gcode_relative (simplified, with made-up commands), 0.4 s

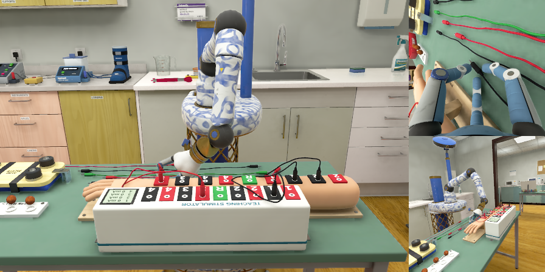R 472 -165 820, -17 -71 -69, 15 67 -73, 24, tips 0 -20 147, 17 10 147, -17 10 146. Base. Camera 1356 -24 1297, -94 -1 -34, -1 100 -2

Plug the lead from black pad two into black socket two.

G91 G1 X0.1 Y0.0 Z-4.5 A0.0 B0.0 C0.0 S25.4
M100 (index) 0.3 2.9 0.2
M100 (middle) -0.5 1.3 1.1
